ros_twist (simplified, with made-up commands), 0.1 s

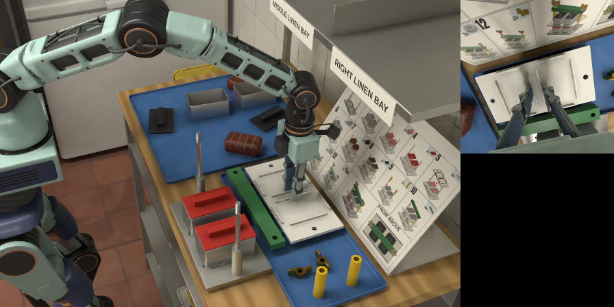R 607 -269 52, -1 0 -100, -1 -100 0, 25. Base. Camera 102 -1122 970, 29 72 -64, 93 -37 0

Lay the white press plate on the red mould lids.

twist: {linear: {x: 0.000, y: 0.000, z: -0.006}, angular: {x: 0.00, y: 0.00, z: 0.00}}
gripper: {position: 0.015}
cmd_vel: {linear: {x: 0.000, y: 0.000}, angular: {z: 0.00}}
